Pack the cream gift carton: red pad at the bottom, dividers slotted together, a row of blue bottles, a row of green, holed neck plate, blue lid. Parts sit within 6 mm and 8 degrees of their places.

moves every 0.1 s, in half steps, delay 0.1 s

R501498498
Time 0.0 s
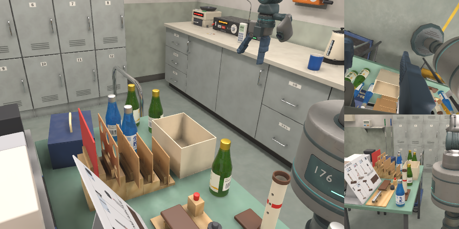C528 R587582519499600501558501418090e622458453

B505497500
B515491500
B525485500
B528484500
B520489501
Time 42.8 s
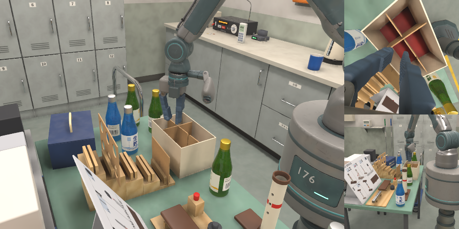C528 R505620463500600500595500468020e560480443

R477494473500464500500
R480496473500464500500
R481496471500462500500
R478496472502462501500
R478496472502464501500
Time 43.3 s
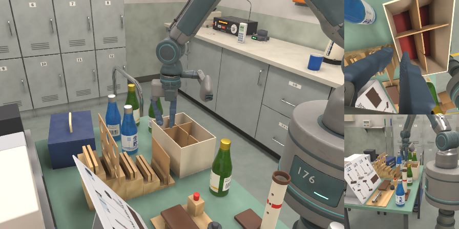C528 R498619456500600500600500502020e557481439

R478498472499464502500
R477496473499464502500
R478496472500466500500
R482498474500470500500
R485498479500476500500
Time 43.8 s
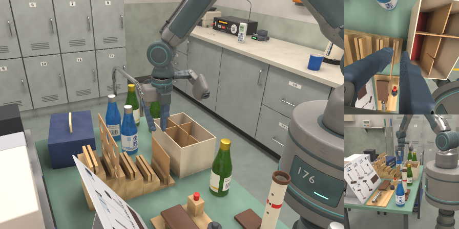C528 R492619448500600500594500535020e554483434

R491498489500484500500
R496496495
R501496498499498502500
hold
R503498500
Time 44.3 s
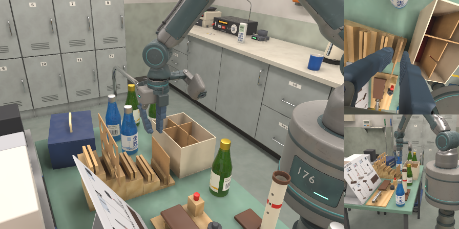C528 R490619446499600499590501544020e553484433

R503502500
R502518497503500500500
R502538497
R501554498501502498500
R501556498
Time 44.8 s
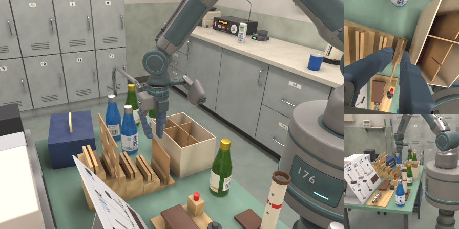C528 R490625445500600501590500544020e550486433

R500544497
R495530496
R497514498
hold
hold
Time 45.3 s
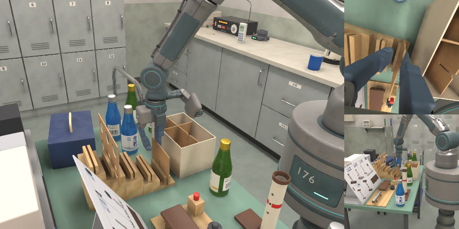C528 R488635445501600501590499544020e545494433

hold
R503496500500500500480
hold
hold
hold
hold
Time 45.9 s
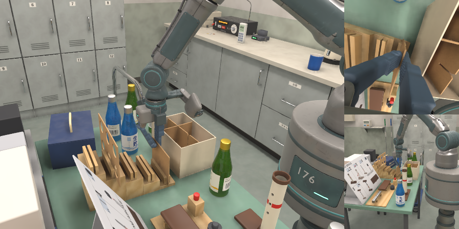C528 R488635445500600501590499544002e545494433

hold
R503476500
R503452500
R503428500502504501500
R503416500500512500500
R506412502500522500500
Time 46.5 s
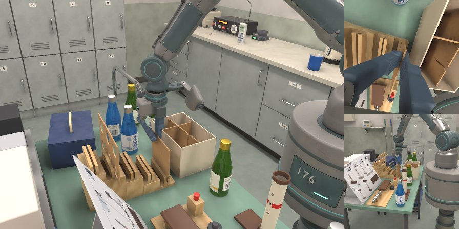C528 R488626445500600501590500543002e549488432

R509418504500532500500
R514426508500536500500
R520436510500536500500
R528448513500538500500
R534458518500538500500
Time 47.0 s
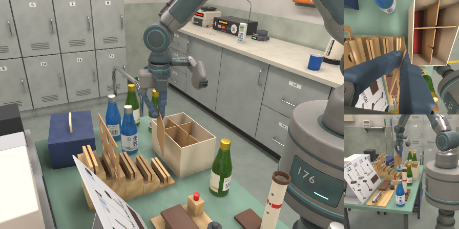C528 R491606447500600501599500516002e560476431

R541470522500536500500
R542478523500536500500
R545488523500536500500
R548492525500538500500
R550496527500538500500
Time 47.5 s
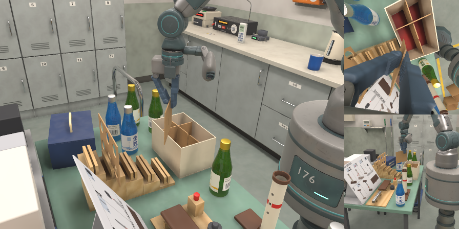C528 R501599452500600501598501481002e569469433

R550500527500536500500
R550506527500536500500
R550508527500536500500
R550510524500534500500
R545508523502530501500
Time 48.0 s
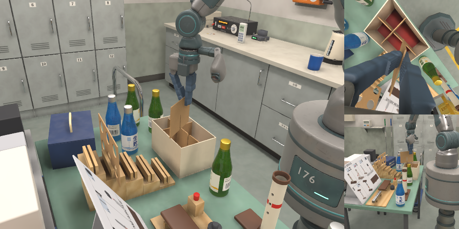C528 R514600460499600500585501448002e576466437

R536506519502522501500
R526504512500516500500
R515502506
hold
hold
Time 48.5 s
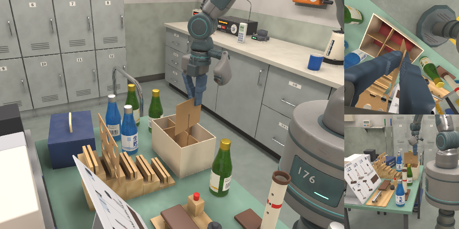C528 R522602464499600500574501433002e579465439

hold
R503510500
R501522498498500499500
R501524498
R501518498
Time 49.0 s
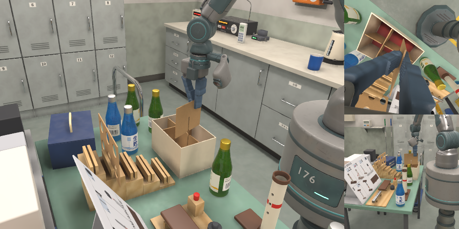C528 R522606464500600500574500433002e576466440

R504516498
R503518500
R503522500500506500500
R507528498500510500500
R508536496502516501500
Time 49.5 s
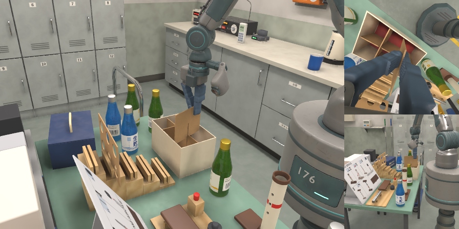C528 R522612464500600500572500431002e573469441

R509542494502522501500
R509538494499520502500
R508532496499514502500
R505532496500512500500
R504538495500514500500
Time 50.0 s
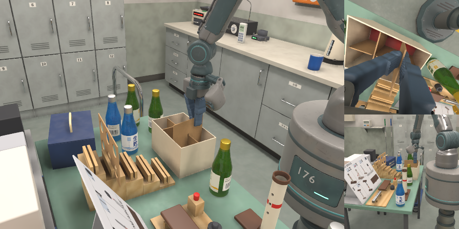C528 R523622463500600500560500420002e567474444

R505546494500516500500
R505550494500516500500
R504542495502512501500
R502528497
hold
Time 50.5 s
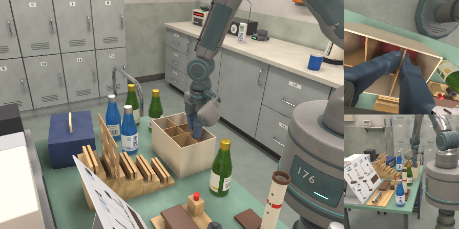C528 R524635462500600500550500413002e559482447

R503500500499500502500
hold
hold
R503498500500500500510
R503498500500500500508
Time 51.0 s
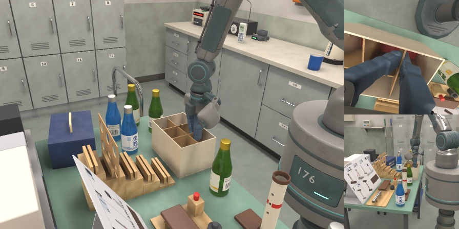C528 R524636462500600500549500413002e558483447

hold
hold
hold
hold
R502484497
R506468495
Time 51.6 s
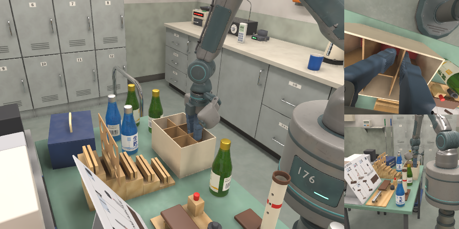C528 R524635462500600500549500413014e558483447

R511448495
R515436496
R526438499
R533446499
R531460498
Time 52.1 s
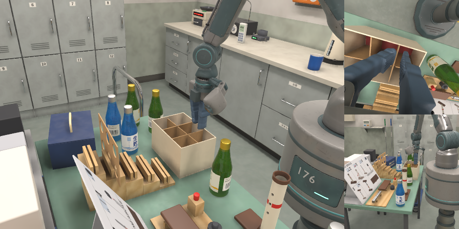C528 R528622461499600500549500413014e567474443

R524472498
R514486498
hold
R503498500
hold
R502496501500500500528
R497496500499508502500
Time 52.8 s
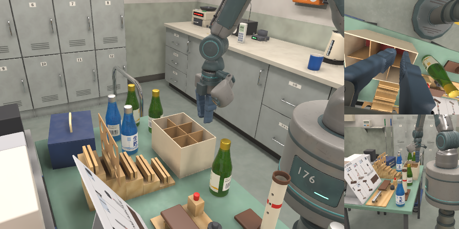C528 R531617461500600500549500413014e573469442

R492496501496516502500
R485496504495524504500
R481494506494532505500
R481492506492536504500
R479492505492538504500
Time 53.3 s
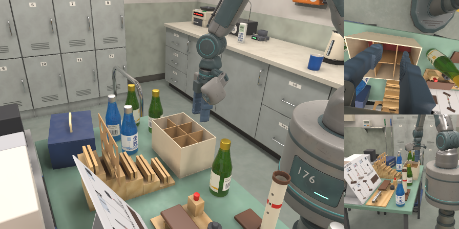C528 R528616461497600496534498406042e573469443

R478492506491538506500
R479494505491536506500
R481494506489536505500
R479494505489536505500
R479494505489536505500
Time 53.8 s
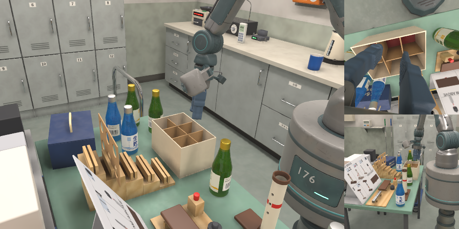C528 R522615463491599489499489401042e573471446

R479492505489536505500
R481492506488538503500
R482492504488538503500
R480492503486536505500
R479492505486534505500
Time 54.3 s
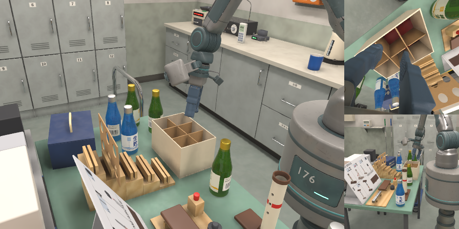C528 R516614464483597483466478409042e572472449

R481494506488536503500
R482494504486536502500
R482492504485536504500
R481492506485534504500
R481492506485534504500
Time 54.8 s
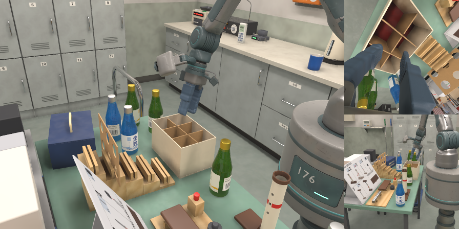C528 R510613466474594477439466429042e572473452

R479492505485536504500
R479492505483536503500
R481492506483534503500
R481492506483534503500
R481492506483534503500
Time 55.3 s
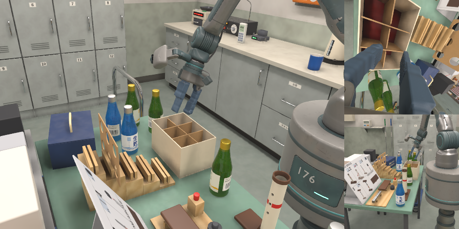C528 R504611467464589473421455458042e572475455

R481492506483534503500
R481492506480534503500
R479492505480532503500
R479492505480532503500
R481492506480534503500
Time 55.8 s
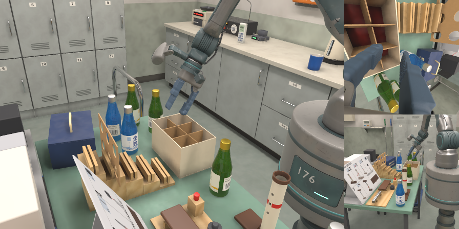C528 R498610469453584471414449493042e571476457

R482492507480534503500
R481490506480532503500
R481490506480532503500
R481490506480532503500
R481492506479532502500
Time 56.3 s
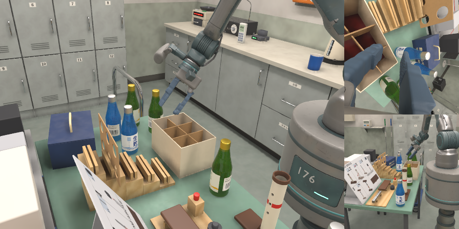C528 R492608471442577472419450530042e570478459

R481492506479532502500
R480492507479532505500
R481490506479532505500
R481490506478530503500
R481490506478530503500
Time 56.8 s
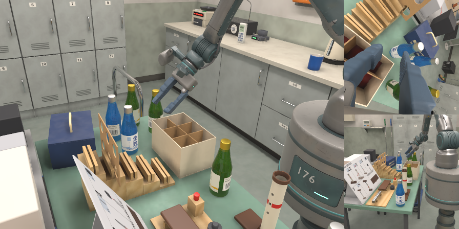C528 R486607473433570476434458562042e569479459

R480492507478532503500
R480490507478530503500
R480490507476530505500
R480490507478530506500
R480490507478530506500
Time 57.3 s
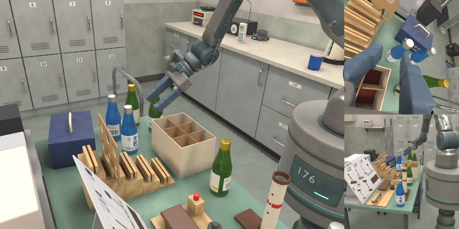C528 R480605475425563482456472586042e567481459

R478490506476530505500
R480490507476530505500
R480490507478528506500
R481490509481526506500
R485492507485520507500
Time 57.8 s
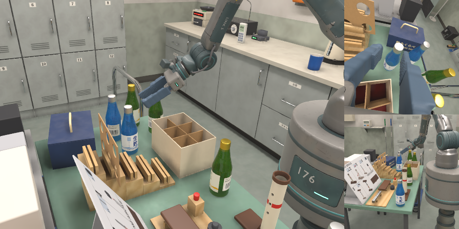C528 R473603477418556491483491598042e564483458

R492494504489512505500
R499496502
R502496501500502500500
R503496500
hold
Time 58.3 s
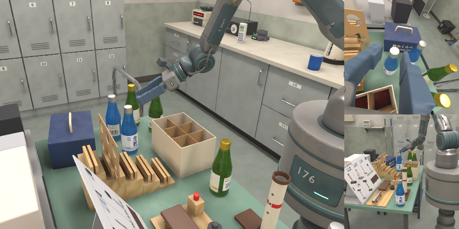C528 R471602478416554495494499600042e563483458

R501500498
R488512499
R474528498
R465540497
R462542494499500502500
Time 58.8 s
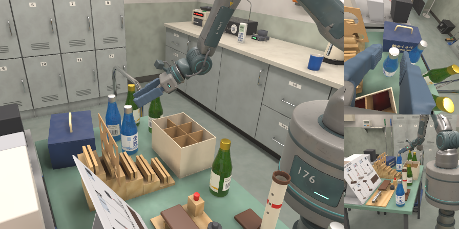C528 R468605478416554495494499600042e560487458

R466532492
R476520492
R489506495
hold
hold
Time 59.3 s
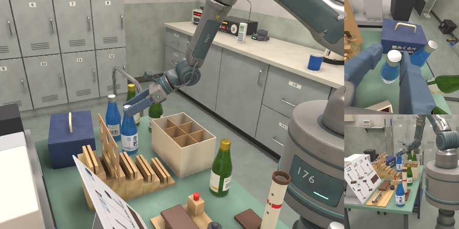C528 R459614477415553495494500600042e553495458

R503498500500500500460
R503498500500500500460
R503498500500500500460
R503496500500500500471
hold
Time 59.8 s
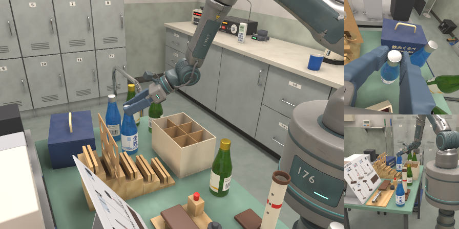C528 R459614476416553495494499600029e553495458

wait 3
R504476498500498500500
R505450496500496500500
R514422488499492502500
R524408478500486503500
R535400469500482503500
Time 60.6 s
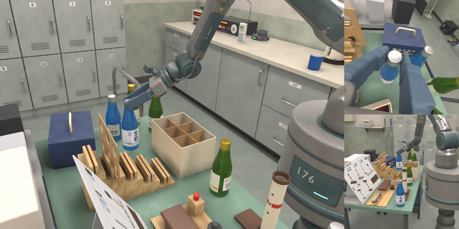C528 R460605475416554492491500600029e558488456

R547402463500480503500
R561410460500478503500
R571420460500476503500
R583436464500476503500
R594452467500476503500
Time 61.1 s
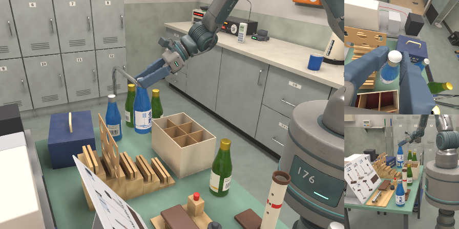C528 R474582466419554477472499596029e575471450

R603470471500476503500
R608484477500478503500
R610498481499482502500
R609506483499484502500
R602510485499488502500
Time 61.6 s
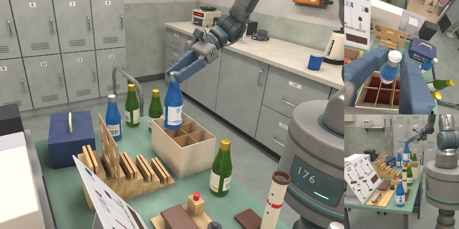C528 R501576459424553462454498589029e590463449

R591508487500490500500
R571506490500492500500
R549502494
R525500496
hold
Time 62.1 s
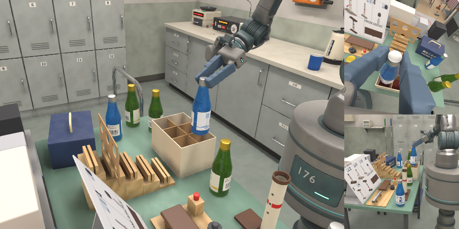C528 R522579457427553457448497585029e598461452

hold
R503496500
R503498500
R501504498
R500512497500500500500
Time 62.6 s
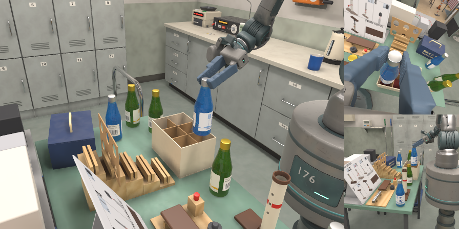C528 R522579457427553457447497585029e598461452

R501512498
R504508498
R508504499
R513504499
R510506500
